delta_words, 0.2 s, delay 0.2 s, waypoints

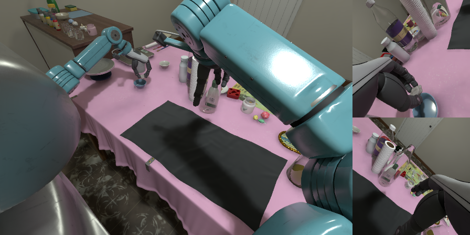R 93 268 371, 0 100 0, 64 0 77, 96, tips 15 -12 123, 21 106 124, 4 106 125. L -161 464 769, 0 100 0, -95 0 -32, 17, tips 15 -29 124, 22 -62 125, 4 -61 125. Camera 541, 1 70 71, 100 -2 0

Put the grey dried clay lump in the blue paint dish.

R right 0 L left 20 down 8 away 8 ccw 6 close 15t501491498i500506498m500502499
